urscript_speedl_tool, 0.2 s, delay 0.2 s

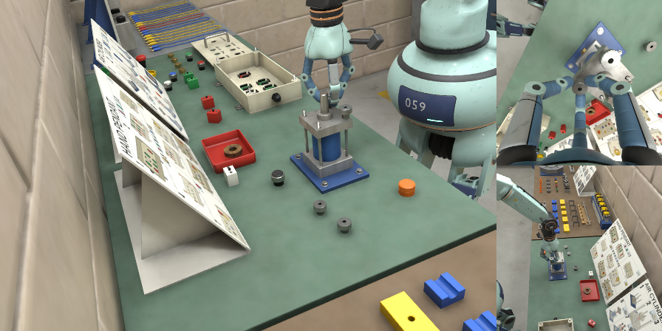R 109 396 820, 0 100 0, -85 0 -52, 23, tips 0 -19 146, 17 8 147, -17 12 146. Base. Camera 546, -8 55 83, 99 15 0

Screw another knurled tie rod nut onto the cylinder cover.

speedl(in_tool([0.015, 0.018, -0.109, 0.00, 0.00, 0.00]), a=5)
rq_move(196)
set_thumb([0.000, -0.010, 0.000])
set_index([0.010, 0.012, 0.000])
set_middle([-0.006, -0.003, 0.000])
set_base([0.000, 0.000, 0.00])
